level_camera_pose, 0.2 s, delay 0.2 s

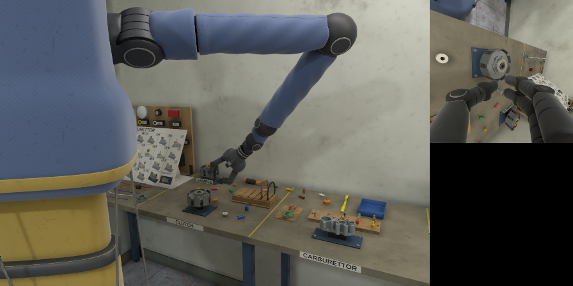R -15 469 1346, -63 69 36, -60 -72 35, 10, tips 0 -17 176, 15 16 178, -15 15 178. Base. Camera 632, -1 22 97, 100 4 0
R496617586437569536440428535010t500500500i500500500m500500500 B500500500

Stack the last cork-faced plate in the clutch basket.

R495618591457587524425451544011i500499500
